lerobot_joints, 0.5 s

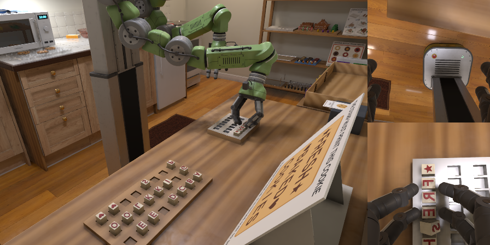R joints -19 25 33 37 103 137 -28, 570 -135 49, -8 -47 -88, -99 16 0, 24, tips 18 -20 146, 18 20 147, -18 20 146, -18 -20 147. L joints -4 -59 89 86 114 155 -152, 344 182 127, 0 0 -100, 0 -100 0, 126, tips 18 74 147, 18 -74 147, -18 -74 147, -18 74 147. Torso joints 770. Base. Camera 773 -978 486, -42 78 -46, 89 46 -2
{"right_j1.pos": -19.4, "right_j2.pos": 24.7, "right_j3.pos": 32.6, "right_j4.pos": 37.4, "right_j5.pos": 102.6, "right_j6.pos": 137.0, "right_j7.pos": -28.0, "right_grip.pos": 19, "right_thumb_x.pos": 18.4, "right_thumb_y.pos": -19.9, "right_thumb_z.pos": 146.3, "right_index_x.pos": 18.4, "right_index_y.pos": 20.2, "right_index_z.pos": 146.9, "right_middle_x.pos": -18.4, "right_middle_y.pos": 20.5, "right_middle_z.pos": 146.4, "right_ring_x.pos": -18.4, "right_ring_y.pos": -20.0, "right_ring_z.pos": 146.8, "left_j1.pos": -3.5, "left_j2.pos": -58.9, "left_j3.pos": 88.6, "left_j4.pos": 85.6, "left_j5.pos": 114.3, "left_j6.pos": 154.6, "left_j7.pos": -152.2, "left_grip.pos": 100, "left_thumb_x.pos": 18.4, "left_thumb_y.pos": 74.0, "left_thumb_z.pos": 146.6, "left_index_x.pos": 18.4, "left_index_y.pos": -74.1, "left_index_z.pos": 146.5, "left_middle_x.pos": -18.4, "left_middle_y.pos": -74.1, "left_middle_z.pos": 146.5, "left_ring_x.pos": -18.4, "left_ring_y.pos": 74.1, "left_ring_z.pos": 146.5, "t1.pos": 770.4, "forward.pos": 0.0, "left.pos": 0.0, "turn_left.pos": 0.0}

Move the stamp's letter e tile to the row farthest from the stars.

{"right_j1.pos": -19.4, "right_j2.pos": 24.9, "right_j3.pos": 31.7, "right_j4.pos": 37.7, "right_j5.pos": 103.3, "right_j6.pos": 136.1, "right_j7.pos": -27.2, "right_grip.pos": 5, "right_thumb_x.pos": 18.4, "right_thumb_y.pos": -11.9, "right_thumb_z.pos": 147.2, "right_index_x.pos": 18.4, "right_index_y.pos": 8.9, "right_index_z.pos": 146.9, "right_middle_x.pos": -18.4, "right_middle_y.pos": 18.6, "right_middle_z.pos": 146.5, "right_ring_x.pos": -18.4, "right_ring_y.pos": -15.5, "right_ring_z.pos": 146.0, "left_j1.pos": -3.5, "left_j2.pos": -58.8, "left_j3.pos": 88.6, "left_j4.pos": 85.5, "left_j5.pos": 114.3, "left_j6.pos": 154.6, "left_j7.pos": -152.2, "left_grip.pos": 100, "left_thumb_x.pos": 18.4, "left_thumb_y.pos": 74.0, "left_thumb_z.pos": 146.6, "left_index_x.pos": 18.4, "left_index_y.pos": -74.1, "left_index_z.pos": 146.5, "left_middle_x.pos": -18.4, "left_middle_y.pos": -74.1, "left_middle_z.pos": 146.5, "left_ring_x.pos": -18.4, "left_ring_y.pos": 74.1, "left_ring_z.pos": 146.5, "t1.pos": 770.3, "forward.pos": -0.1, "left.pos": 0.0, "turn_left.pos": 0.0}
